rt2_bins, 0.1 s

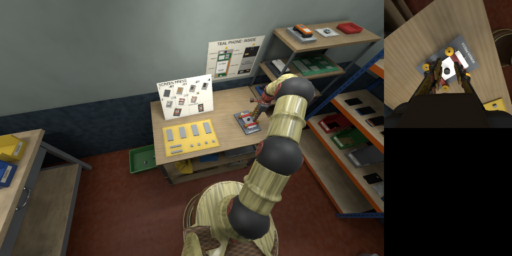R 643 -372 88, 0 0 -100, -94 35 0, 34. Base. Camera 49 178 967, 53 -6 -85, -11 -99 0

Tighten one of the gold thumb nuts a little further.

0 129 131 128 128 128 166 189 128 128 128
